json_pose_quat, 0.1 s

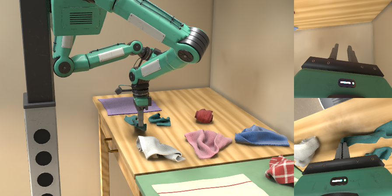R 287 -83 199, 0 -2 -100, 10 99 -2, 2. L 541 305 348, 88 -4 -46, 17 96 23, 30. Base. Camera -136 -1748 846, 25 92 -30, 97 -26 0
{"right": {"position": [0.287, -0.083, 0.199], "rotation": [0.002, 0.049, 0.999, -0.011], "gripper": 0.002}, "left": {"position": [0.541, 0.305, 0.348], "rotation": [0.515, 0.132, 0.845, 0.054], "gripper": 0.030}, "base": [0.000, 0.000, 0.000]}

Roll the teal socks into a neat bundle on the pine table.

{"right": {"position": [0.286, -0.105, 0.180], "rotation": [0.003, 0.047, 0.999, -0.011], "gripper": 0.003}}
